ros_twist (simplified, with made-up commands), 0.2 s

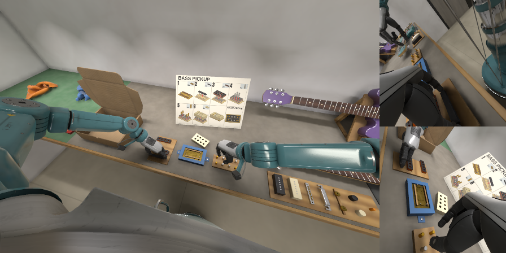R 395 -49 933, 0 0 -100, 70 71 0, 12, tips 15 28 124, 16 65 125, 6 44 74. L 364 269 842, 0 0 -100, -1 100 0, 49, tips 15 -3 124, 15 -91 125, 6 -44 74. Base. Head 16 50. Camera 113 21 1455, 62 18 -77, 27 -96 0

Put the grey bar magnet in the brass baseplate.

right_twist: {linear: {x: 0.000, y: 0.000, z: 0.000}, angular: {x: 0.00, y: 0.00, z: 0.00}}
right_gripper: {position: 0.012}
right_thumb: {thumb_x: 0.000, thumb_y: 0.000, thumb_z: 0.000}
right_index: {index_x: 0.000, index_y: 0.000, index_z: 0.000}
right_middle: {middle_x: 0.000, middle_y: 0.000, middle_z: 0.000}
left_twist: {linear: {x: 0.000, y: 0.000, z: 0.000}, angular: {x: 0.00, y: 0.00, z: 0.00}}
left_gripper: {position: 0.031}
left_thumb: {thumb_x: 0.000, thumb_y: 0.015, thumb_z: -0.001}
left_index: {index_x: -0.001, index_y: 0.004, index_z: 0.003}
left_middle: {middle_x: 0.000, middle_y: 0.000, middle_z: 0.000}
cmd_vel: {linear: {x: 0.000, y: 0.000}, angular: {z: 0.00}}
head: {pan: 0.00, tilt: 0.00}
